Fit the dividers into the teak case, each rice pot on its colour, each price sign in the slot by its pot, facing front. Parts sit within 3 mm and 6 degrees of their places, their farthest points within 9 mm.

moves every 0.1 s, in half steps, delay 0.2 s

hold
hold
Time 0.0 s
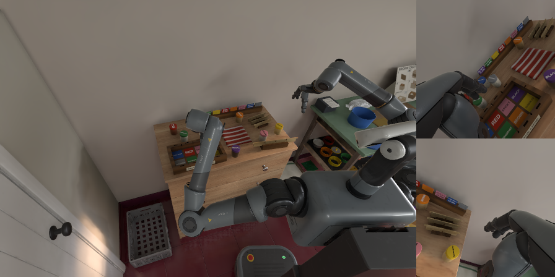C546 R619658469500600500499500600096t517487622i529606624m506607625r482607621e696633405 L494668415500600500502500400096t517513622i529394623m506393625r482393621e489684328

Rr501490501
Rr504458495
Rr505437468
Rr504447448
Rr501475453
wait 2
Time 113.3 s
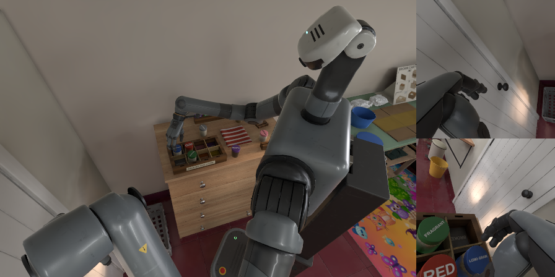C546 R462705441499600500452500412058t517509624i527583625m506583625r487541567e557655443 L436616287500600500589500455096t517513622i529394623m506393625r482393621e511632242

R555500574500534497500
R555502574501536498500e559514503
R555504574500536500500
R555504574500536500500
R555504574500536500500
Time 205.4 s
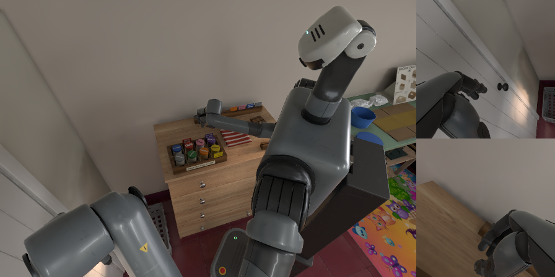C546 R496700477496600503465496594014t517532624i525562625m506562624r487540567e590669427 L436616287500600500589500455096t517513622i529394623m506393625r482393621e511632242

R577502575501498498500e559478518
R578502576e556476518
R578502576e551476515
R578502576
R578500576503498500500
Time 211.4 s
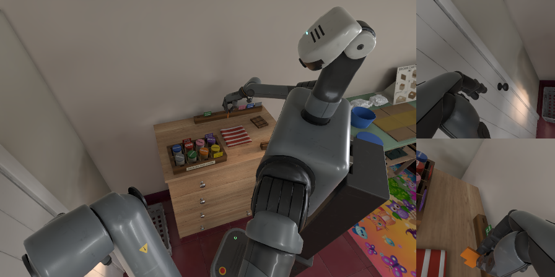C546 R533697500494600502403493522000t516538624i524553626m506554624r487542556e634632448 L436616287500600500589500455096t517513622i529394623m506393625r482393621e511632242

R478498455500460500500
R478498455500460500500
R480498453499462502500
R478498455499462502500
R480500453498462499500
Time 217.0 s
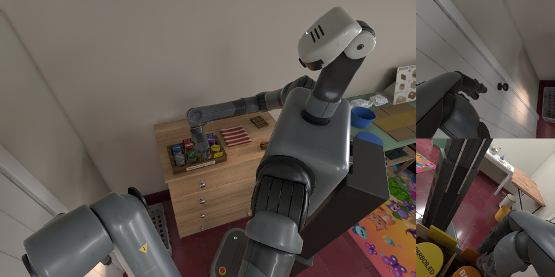C546 R499710424507600500529498404000t517538623i524553625m506554624r486543556e570648457 L436616287500600500589500455096t517513622i529394623m506393625r482393621e511632242

Rt499497499m500503500
Rt499496499i500503501m500503500
Rt500498500i500503501m500504500
Rt500500501i500503500m500504500
Ri500503501m500504501
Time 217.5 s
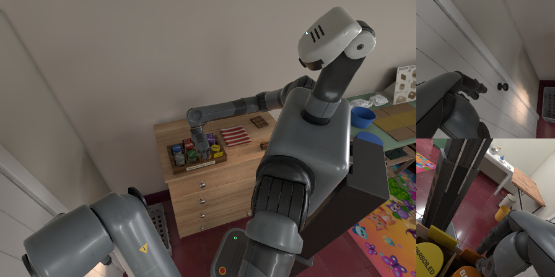C546 R499710424507600500529498404008t516534623i524557627m506558624r486543556e570648457 L436616287500600500589500455096t517513622i529394623m506393625r482393621e511632242

Rt500502501
Rt500501500i500503501
Ri500503501
Ri500503501
hold
R501498498t501499500i500498498m500497500r500498508
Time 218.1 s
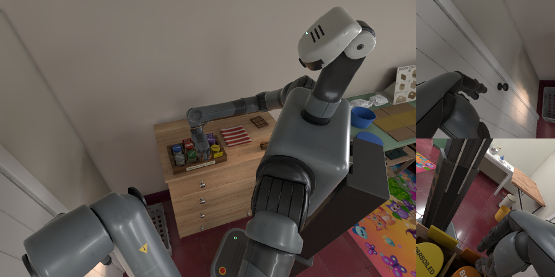C546 R499710424507600500529498404011t516535624i525561628m506563625r486543556e570648457 L436616287500600500589500455096t517513622i529394623m506393625r482393621e511632242

R501490498t501497500i500500497m500499500
R502480501
R503470507500504500500i500502499r500499505
R508464513500510500500r500499503
R515470523500518500500
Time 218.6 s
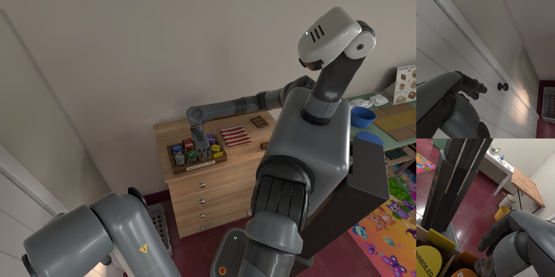C546 R499708423507600500529498404012t517533624i525561625m506561625r487541564e570647458 L436616287500600500589500455096t517513622i529394623m506393625r482393621e511632242

R521478535498526499500
R527486544498534499500
R529492548499538502500
R531496549499538502500
R531498549500538500500
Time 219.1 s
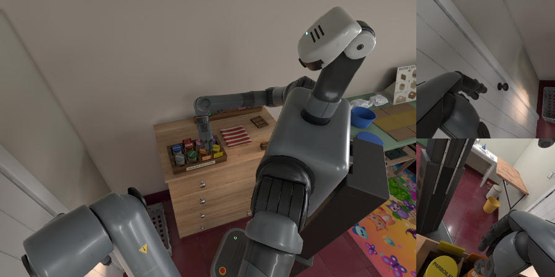C546 R504700432507600498506497400013t517532624i525562625m506562625r487540567e580644461 L436616287500600500589500455096t517513622i529394623m506393625r482393621e511632242

R529500548500538500500
R528500550500538500500
R528502550500538500500
R531502549499538502500
R531500549499538502500e557474497
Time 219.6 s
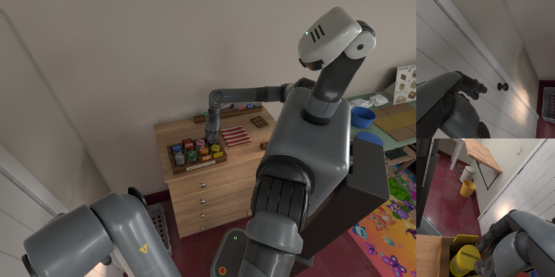C546 R512700445505600496471497404013t517532624i525562625m506562625r487540567e598640463 L436616287500600500589500455096t517513622i529394623m506393625r482393621e511632242

R531500549500538500500
R529502548502538501500
R529502548502538501500
R529500548500538500500
R531500549500538500500
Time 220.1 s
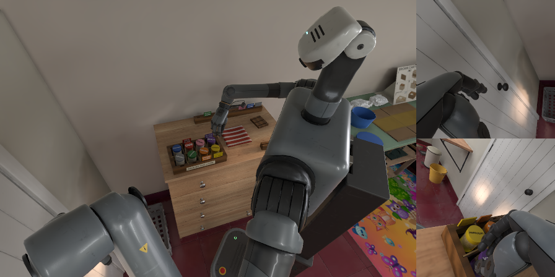C546 R520700458502600494439497421013t517532624i525562625m506562625r487540567e613634461 L436616287500600500589500455096t517513622i529394623m506393625r482393621e511632242

R531502549502538501500
R529502548502538501500
R529500548500538500500
R529500548500538500500
R529502548502538501500
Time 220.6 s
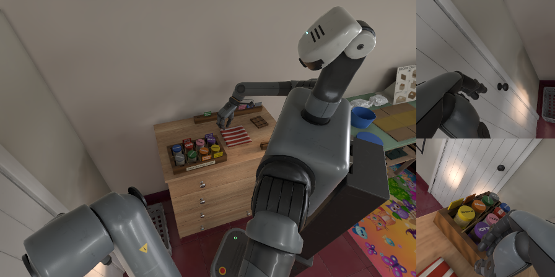C546 R528700472499600494415496447013t517532624i525562625m506562625r487540567e624629457 L436616287500600500589500455096t517513622i529394623m506393625r482393621e511632242

R529502548502538501500
R531500549502538501500e526486484
R531500549502538501500
R529502548503538500500
R530502547500538500500
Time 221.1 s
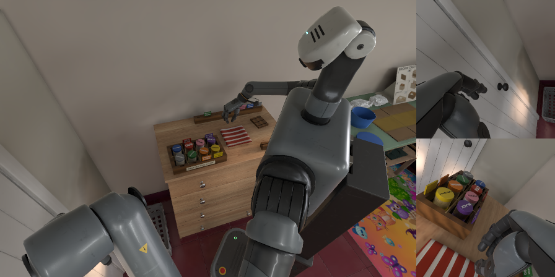C546 R536700485496600496402495480013t517532624i525562625m506562625r487540567e633626452 L436616287500600500589500455096t517513622i529394623m506393625r482393621e511632242

R529500548500538500500
R529500548503538500500
R529502548503538500500
R529502548502538501500
R531500549500538500500
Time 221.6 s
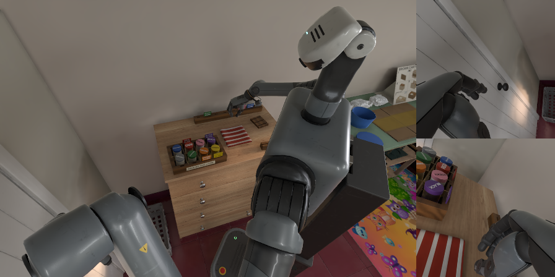C546 R543701497495600498401495512013t517532624i525562625m506562625r487540567e638625448 L436616287500600500589500455096t517513622i529394623m506393625r482393621e511632242

R529500548501538498500
R529502548503538500500
R529502548503538500500
R529500548501538498500
R529500548501538498500
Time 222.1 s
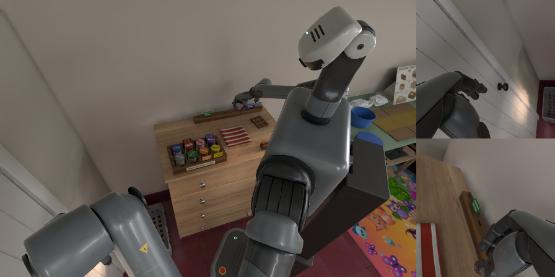C546 R551701511495600501413495549013t517532624i525562625m506562625r487540567e640628444 L436616287500600500589500455096t517513622i529394623m506393625r482393621e511632242

R529502548502538501500
R529502548502538501500
R528502547501538498500
R528502547501538498500
R527506544501536498500
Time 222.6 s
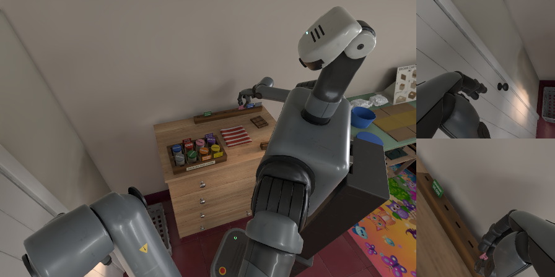C546 R559701524495600503435494576013t517532624i525562625m506562625r487540567e638637440 L436616287500600500589500455096t517513622i529394623m506393625r482393621e511632242

R525510540501534498500
R521512535503528500500
R516516529503522500500
R508518516501512498500
R504518505
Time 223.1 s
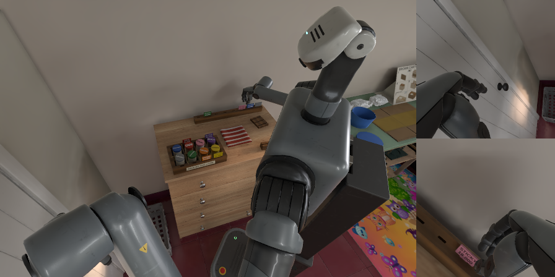C546 R565703535497600505459494591013t517532624i525562625m506562625r487540567e631645439 L436616287500600500589500455096t517513622i529394623m506393625r482393621e511632242

R502510501501502498500
hold
R500500500500500500500
hold
hold
R483506503t500498500i500502500m500502500
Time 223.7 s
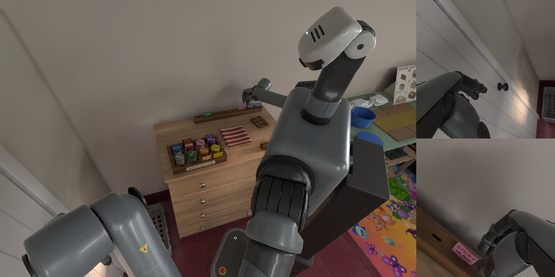C546 R567706537498600506465494593013t517532624i525562625m506562625r487540567e628648439 L436616287500600500589500455096t517513622i529394623m506393625r482393621e511632242

R470512503500498500500t500494500i501506500m500506500
R476520502
R492522501
R500520500
R500516500
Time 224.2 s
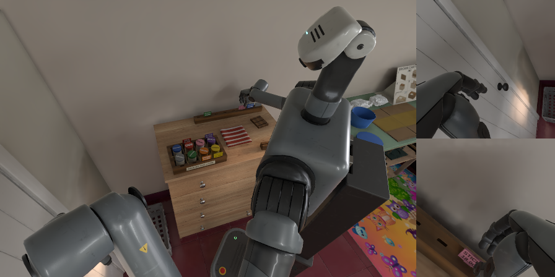C546 R563709537498600506464494593022t517528624i525566625m506566625r487540567e625650440 L436616287500600500589500455096t517513622i529394623m506393625r482393621e511632242

hold
R500502500
hold
hold
R500502500t500506500i499493500m500495500
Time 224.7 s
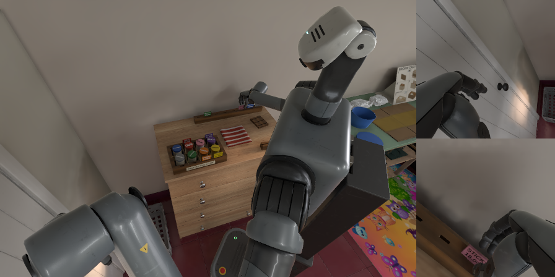C546 R563712538498600506464494593025t517526624i525568625m506568625r487540567e624651440 L436616287500600500589500455096t517513622i529394623m506393625r482393621e511632242

hold
Rt500506500i499493500m500495500
R500500500t500505500i499493499m500494500
Rt500504500i499493499m500495500
Rt500504500i499493500m500494500
